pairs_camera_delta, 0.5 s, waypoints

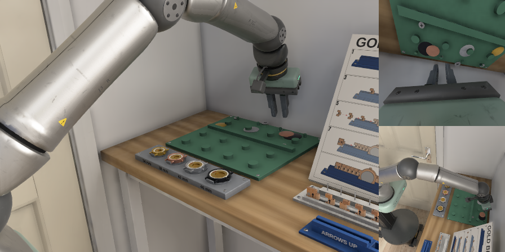R 226 -37 1029, 26 73 63, -88 -9 46, 17. Camera 404, -9 -93 -35

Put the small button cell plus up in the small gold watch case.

position x=+5 y=+24 z=+13 rotation rx=+0.0 ry=+0.1 rz=-0.1 grip=-1
